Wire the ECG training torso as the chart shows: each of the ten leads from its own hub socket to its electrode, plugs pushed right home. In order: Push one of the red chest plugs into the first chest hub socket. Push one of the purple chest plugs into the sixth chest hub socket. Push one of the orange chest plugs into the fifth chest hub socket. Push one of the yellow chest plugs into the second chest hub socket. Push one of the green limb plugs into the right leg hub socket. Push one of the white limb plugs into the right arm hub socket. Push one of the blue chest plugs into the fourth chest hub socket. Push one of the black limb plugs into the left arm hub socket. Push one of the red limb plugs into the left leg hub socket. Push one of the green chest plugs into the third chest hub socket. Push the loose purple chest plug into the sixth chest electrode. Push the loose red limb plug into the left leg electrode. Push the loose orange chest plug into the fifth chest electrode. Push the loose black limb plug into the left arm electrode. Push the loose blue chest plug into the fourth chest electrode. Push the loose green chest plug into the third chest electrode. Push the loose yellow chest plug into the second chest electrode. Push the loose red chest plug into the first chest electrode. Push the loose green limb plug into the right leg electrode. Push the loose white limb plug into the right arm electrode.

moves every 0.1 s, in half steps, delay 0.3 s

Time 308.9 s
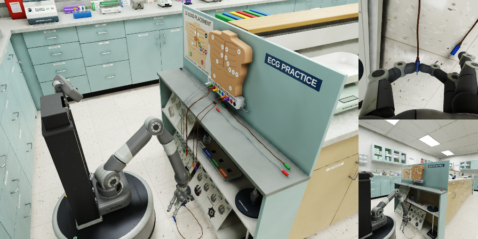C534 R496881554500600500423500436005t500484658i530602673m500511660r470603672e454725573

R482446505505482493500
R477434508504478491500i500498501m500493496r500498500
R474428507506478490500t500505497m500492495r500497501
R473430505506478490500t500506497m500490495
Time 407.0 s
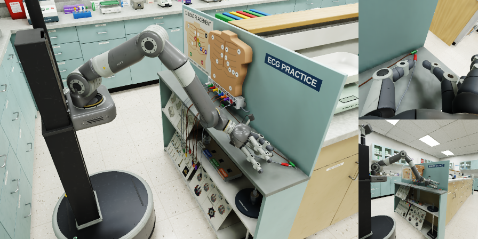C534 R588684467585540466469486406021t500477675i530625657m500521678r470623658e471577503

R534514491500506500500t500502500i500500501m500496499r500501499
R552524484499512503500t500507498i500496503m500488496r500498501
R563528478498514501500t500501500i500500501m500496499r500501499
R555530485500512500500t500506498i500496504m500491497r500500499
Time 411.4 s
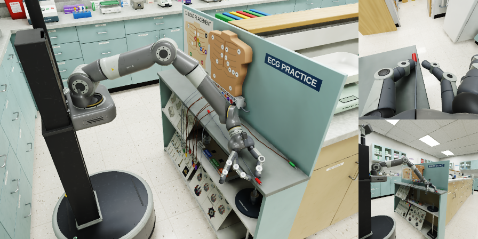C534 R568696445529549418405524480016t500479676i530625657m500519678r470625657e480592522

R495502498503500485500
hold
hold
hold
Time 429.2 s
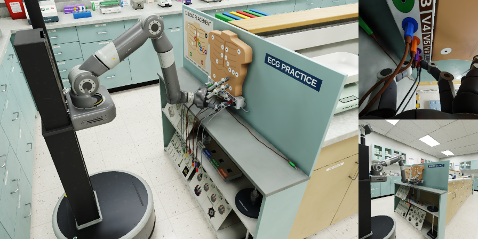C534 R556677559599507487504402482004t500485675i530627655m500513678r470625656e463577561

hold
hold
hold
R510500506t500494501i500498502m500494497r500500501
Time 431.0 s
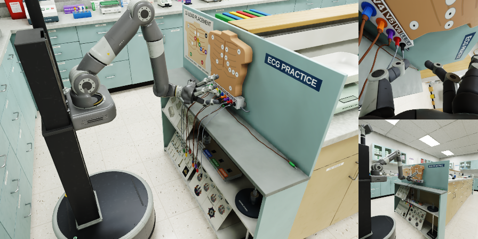C534 R539663542597511477498412452035t500468676i530625657m500527678r470625657e453558549

R528506415531520499500
R541514431530520498500
R552524443530520498500
R561530452532520497500
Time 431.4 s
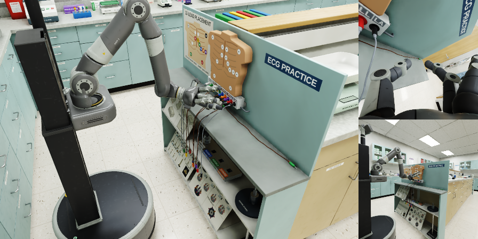C534 R542662520592518466490426433032t500471676i530625657m500527678r470625657e453554538

R566532458532520497500
R568534462530520498500
R569536464532520497500
R569536464531520495500
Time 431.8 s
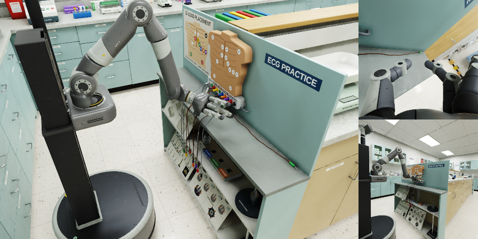C534 R554668508587525457476445420032t500471676i530625657m500527678r470625657e459559533

R569536464531520495500e533538469
R568534466530518498500
R564532467528516497500
R550524474523512497500
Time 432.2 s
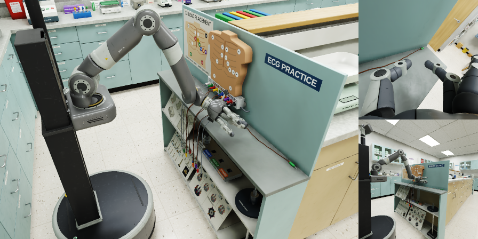C534 R570676499580533450461466414032t500471676i530625657m500527678r470625657e467568528

R534518482517510498500
R518508491
hold
hold
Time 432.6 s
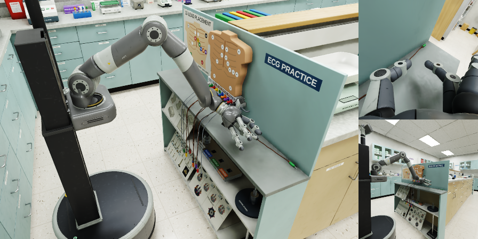C534 R582682492575541448450484415032t500471676i530625657m500527678r470625657e472575524

hold
hold
R514506493
R531514481
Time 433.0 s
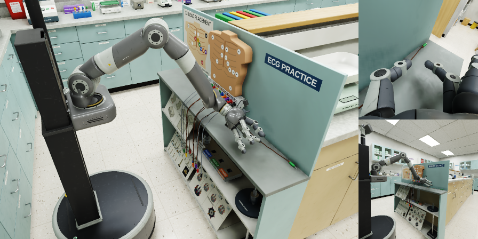C534 R583683492575542448449486415032t500471676i530625657m500527678r470625657e472575523

R549524468
R556530461
R550530467
R536530479
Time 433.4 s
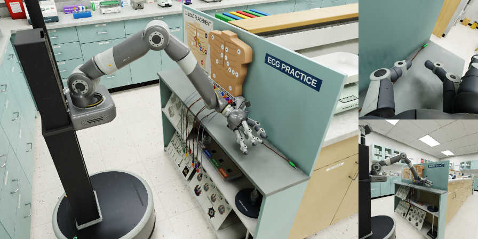C534 R588685489575542448449486415032t500471676i530625657m500527678r470625657e475581522

R519528488502500499500
R508526494
R511518487
R515508476
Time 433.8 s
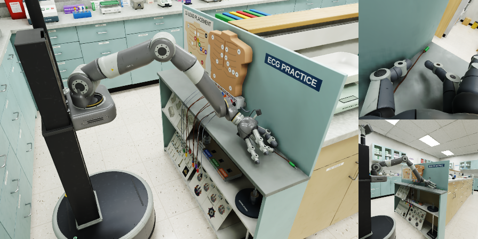C534 R598692482574542448449486415032t500471676i530625657m500527678r470625657e480591519

R519500467
R522500459
R522500457
R522500459
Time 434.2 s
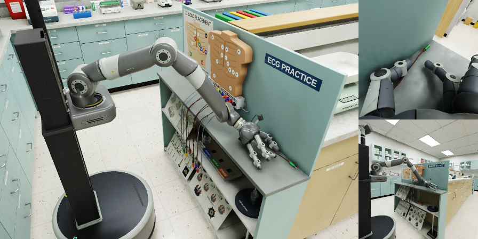C534 R600695478575542449450487415032t500472676i530625657m500527678r470625657e481594516

R522500459
R522500459t500499501
R522500459e505524479
R522500459
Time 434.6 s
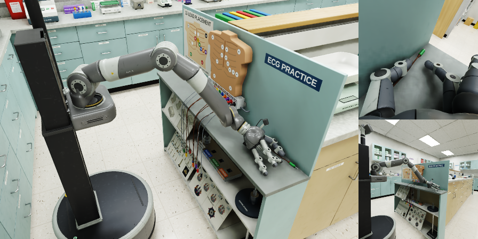C534 R604695469575542450450487414032t500472676i530625657m500527678r470625657e482597512

R517500459
R512500467
R505500479
Rt500499500
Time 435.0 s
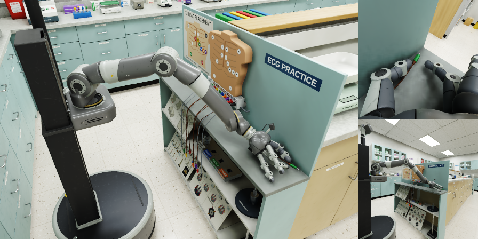C534 R608695460575542450450487414032t500472676i530625657m500527678r470625657e482601507

hold
hold
Rt500499499
hold
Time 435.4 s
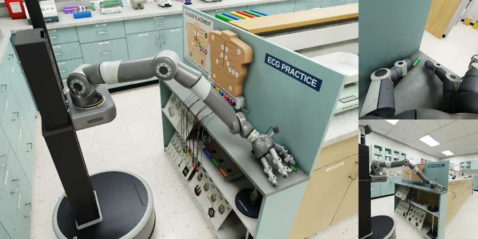C534 R609695457575542449449487415032t500471676i530625657m500527678r470625657e482603506

R502500499t500500499
R504500500
R508500498498500501500
R511500494
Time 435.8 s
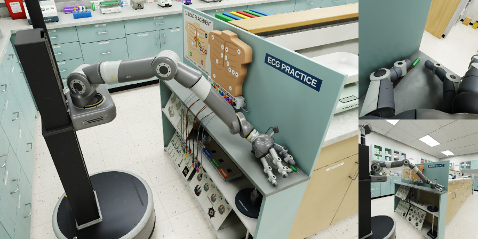C534 R609695457575542448449487415033t500470676i530625657m500527678r470625657e482603506

R511500490
R510500485t500500501
R508500485
R494502489500502500500
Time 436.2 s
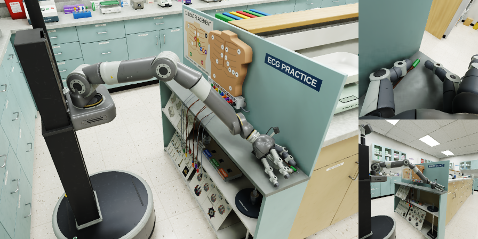C534 R610695455575542450451486414032t500471675i530625657m500527678r470625657e482604505

R477502494
R460500496501516502500
R449500497502530504500
R448500500503534505500t500501500
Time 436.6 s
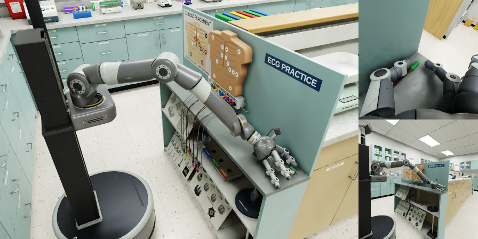C534 R607695453575542449449486415033t500471676i530625657m500527678r470625657e482602504

R447500498505536506500
R447500498505536506500
R446500501505536504500
R446500501505538502500
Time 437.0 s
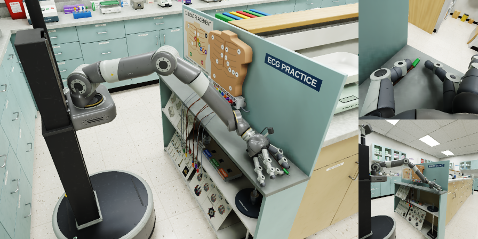C534 R597695453561545435432487427032t500471676i530625657m500527678r470625657e482598510

R448500500506538499500
R450502499505536497500
R450502499503536496500
R448502500503536496500t500500499
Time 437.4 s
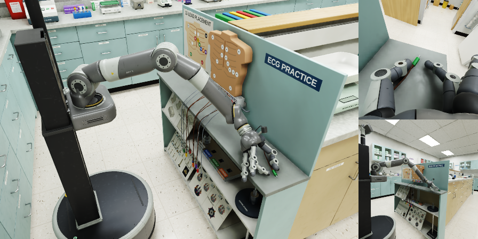C534 R585695453542549424416490447032t500471676i530625657m500527678r470625657e481596513

R450502499501536497500
R457502500500532500500
R466502500500526500500
R477502499501516493500
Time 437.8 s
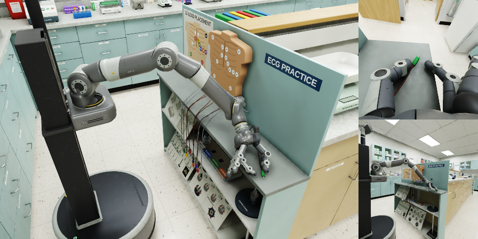C534 R572695452520550416404495473032t500471675i530625657m500527678r470625657e482597516

R485504497502506483500
R486504496504502478500t500501501
R486504496504500473500
R487504498505500470500
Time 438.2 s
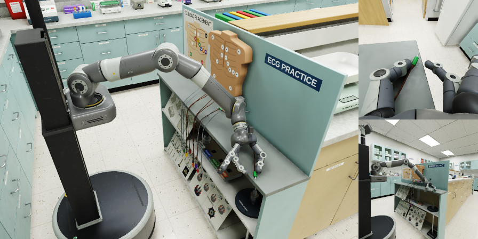C534 R568696452516550415402502482032t500471675i530625657m500527678r470625657e482597517

R486506499505500470500
R486504499505500470500
R486506499506500472500e492482511
R487504498505500479500
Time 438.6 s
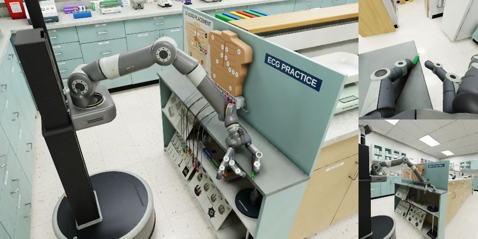C534 R565697452527548416404524483032t500471676i530625657m500527678r470625657e480591521

R492502497503500485500t500500499
R496502500503500492500
R500502500501500497500
R507498501
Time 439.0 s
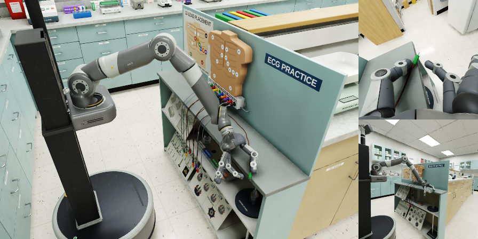C534 R563698451535546418410541484032t500472676i530625657m500527678r470625657e479589523

R511496503
R508496503
hold
R500500500
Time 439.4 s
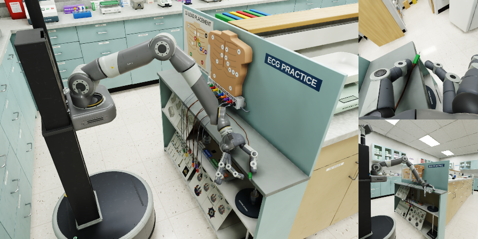C534 R564698452536546418411542484032t500472675i530625657m500527678r470625657e479589523

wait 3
R503500496500502500500t500504500m500495500
R505498493500504500500
Rm500495500
Rt500500501m500499499
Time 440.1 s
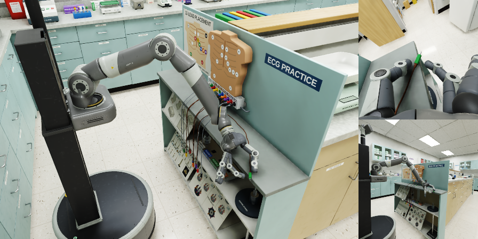C534 R565697452536546418411542484032t500472675i530625657m500526678r470625657e479590523

Rt500506499i500497503m500490497r500498501
R500500500t500502500i500500499m500499500r500500499
R496500497t500505498i500499501m500493498r500498501
R492500497t500500501i500502498m500504502r500502499
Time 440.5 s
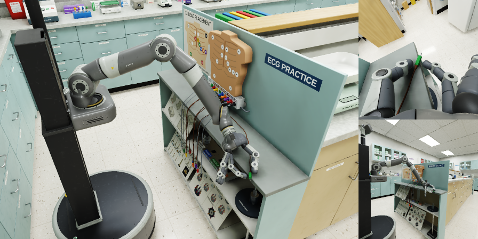C534 R565697451534546418410542486023t500475676i530625657m500521677r470625657e480590522

hold
Rt500499501i500503497
hold
hold
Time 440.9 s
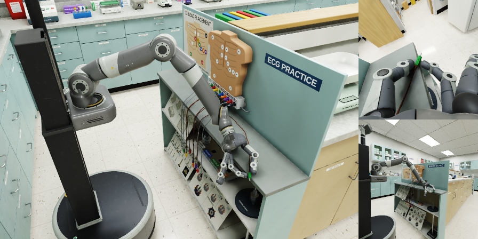C534 R564697450534546418410542486016t500478675i530623659m500518677r470625657e479590523

Ri500503497
Rt500505500i500503498m500494500
hold
Rt500505500m500494500
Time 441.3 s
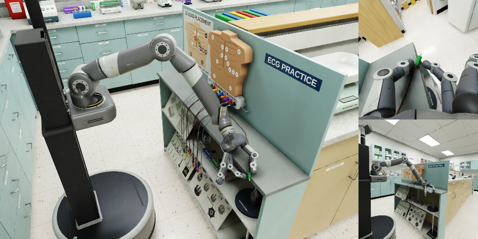C534 R564697450534546418410542486020t500477676i530622659m500521678r470624657e479590523

Rt500499500m500494500
Rt500505498m500492497
Rt500516493i500495505m500477488r500497502
Rt500527487i500493506m500464478r500493506
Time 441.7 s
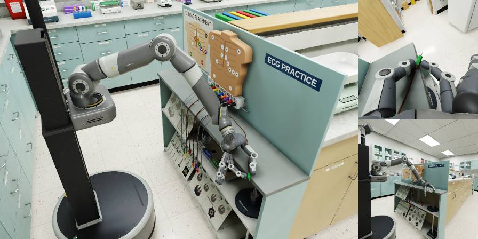C534 R564697450534545418410542486011t500481676i530624657m500516679r470624657e479590523

Rt500528485i500493506m500461475r500491507
Rt500527486i500490508r500493505
Ri500494505r500495504
Rt500526487i500495503m500460475r500498501
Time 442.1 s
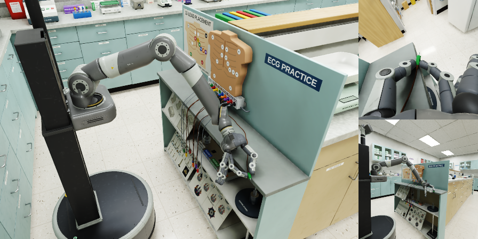C534 R564697450534545418410542486005t500484675i530619662m500512677r470617664e479590523

Ri500497502
Ri500496502
Ri500495503r500495503
hold
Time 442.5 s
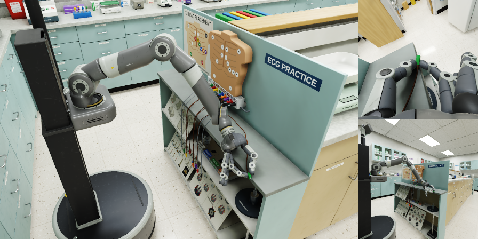C534 R564697450534545418410542486005t500484674i530609670m500512677r470608670e479590523

Ri500495503r500494503
hold
Rr500497502
Rr500495502
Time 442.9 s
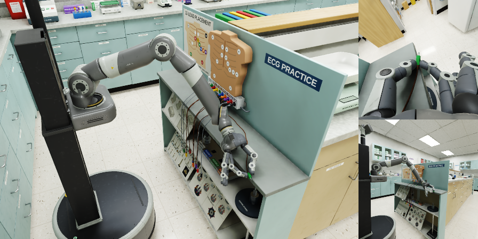C534 R564697450534545418410542486005t500484674i530604672m500512677r470604672e479590523

hold
Ri500499500r500498501
R501490502497500499500r500497501
R504470507496498500500
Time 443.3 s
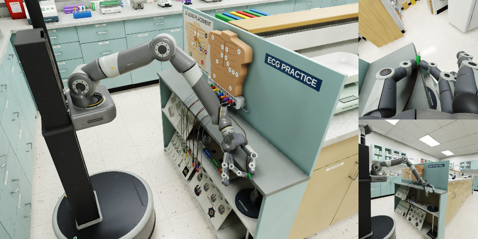C534 R564697450534545418410542486005t500484674i530601674m500512677r470597675e479590523

R508444516495494503500i500497501
R514420522493492504500
R517406527490492503500i500496502
R519400531490492503500
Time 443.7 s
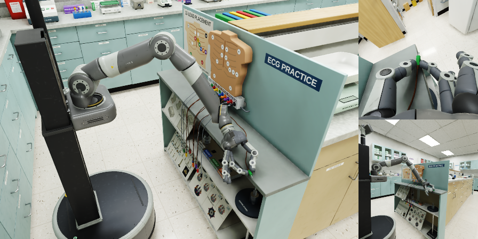C534 R565691452536544417410541483005t500484674i530599674m500512677r470594676e478586524

R518398529490492503500
R515398528488492504500
R518398529488490504500e466452504
R519398531488490504500
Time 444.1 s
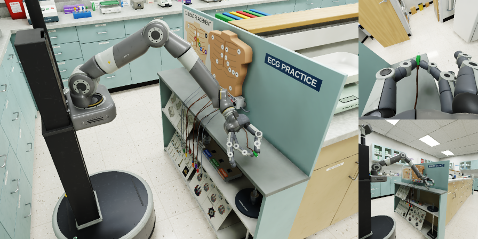C534 R569669459541539417411537474005t500484674i530596676m500512677r470594676e471573528

R518398529488492504500
R519398531490492503500
R519396531490490503500
R517396527488490504500
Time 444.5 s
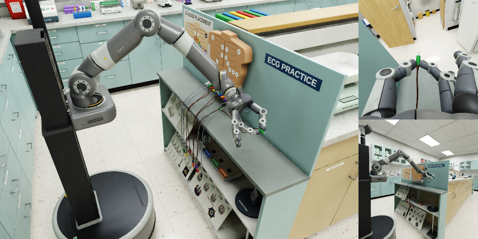C534 R573646465546533417412531464005t500484674i530595676m500512677r470594676e463563529

R517398527488492504500
R519398531490492503500
R517398532490490503500
R515398528489490501500
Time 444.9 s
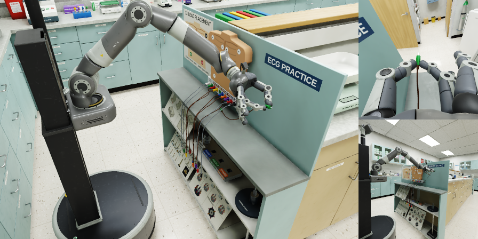C534 R577620473551527418414525455005t500484674i530595676m500512677r470594676e456555530

R515402524489490501500
R511414517490492503500e478480489
R507424510492494502500
R505430504494494501500
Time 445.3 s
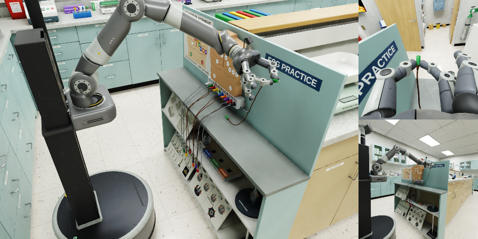C534 R581600478556523420417520447005t500484674i530595676m500512677r470594676e449550530

R502434504494494501500
R498434501494494501500
R497434499495494503500
R494434501495494503500
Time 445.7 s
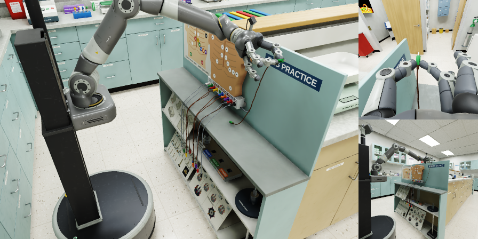C534 R582584480559519422419516443005t500484674i530595676m500512677r470594676e445546528

R481438503493494504500
R465444502493494508500
R439456505493492513500
R413472507490490516500
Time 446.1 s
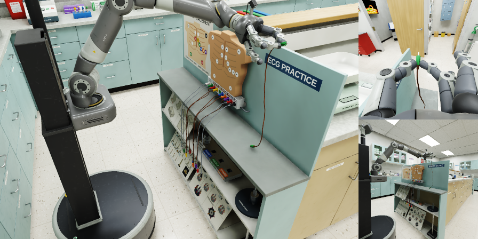C534 R580570480562517424422511439005t500484674i530595676m500512677r470594676e439542527

R396484509488490520500
R392490509489492522500
R393496511492492523500
R394500513492492524500
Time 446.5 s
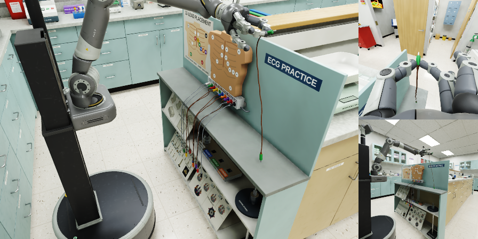C534 R562563482566519427426496433005t500484674i530595676m500512677r470594676e420533525

R401516523490490523500
R420544537489490522500
R444566552490490519500
R464580560492490515500
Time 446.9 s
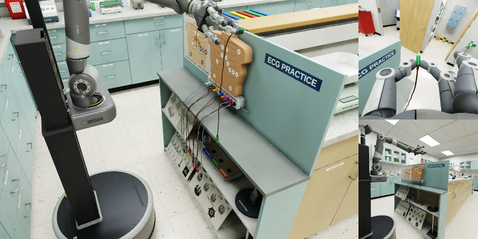C534 R539564486568524431434479428005t500484674i530595676m500512677r470594676e396528522

R471586561491490514500
R474588563491490514500
R474588563493490513500
R475586560493488513500
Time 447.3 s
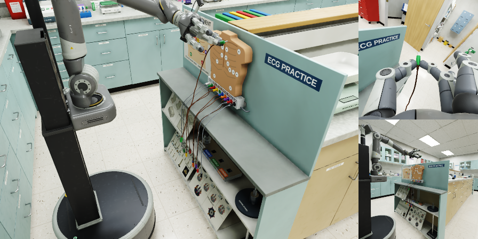C534 R529580498571527435444466425005t500484674i530595676m500512677r470594676e389528522

R475584560491488514500
R475586560490490512500
R474586563490488512500t500525488i500499500m500460474
R474586563493488513500
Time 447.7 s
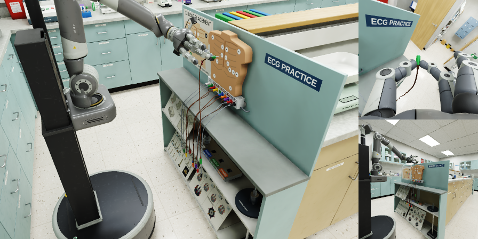C534 R523599512574529439454456423005t500484674i530595676m500512677r470594676e393528524

R474584561493490513500
R476584562491488514500
R475586560491488514500
R474584561492488511500
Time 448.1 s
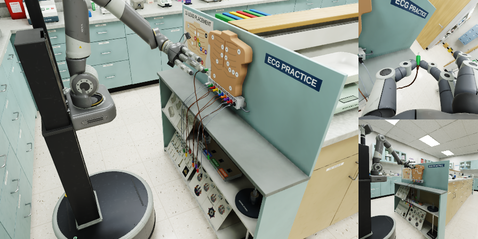C534 R517619526576532443465447423005t500484674i530594676m500512677r470594676e402529528

R474584561492488511500
R476586562491488514500
R478586561490486512500
R479584563488484511500e566538549
